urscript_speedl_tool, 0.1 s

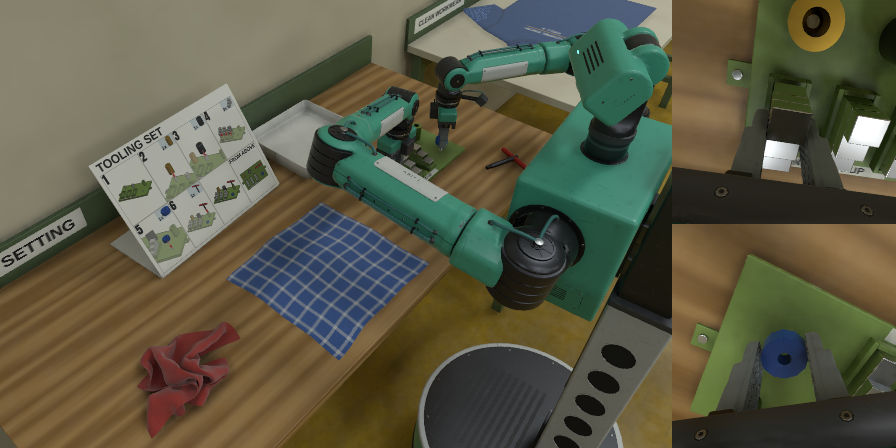R 299 974 1363, 1 100 -1, -8 -1 -100, 35. L 148 968 1215, -1 100 1, 65 0 76, 25. Base. Camera 1023, 0 69 72, 100 1 0

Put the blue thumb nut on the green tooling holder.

speedl(in_tool([0.000, 0.000, 0.000, 0.00, 0.00, 0.00]), a=5) # right
rq_move(198) # right
speedl(in_tool([-0.015, -0.001, 0.000, 0.00, 0.00, 0.00]), a=5) # left
rq_move(255) # left
set_base([0.000, 0.000, 0.00])
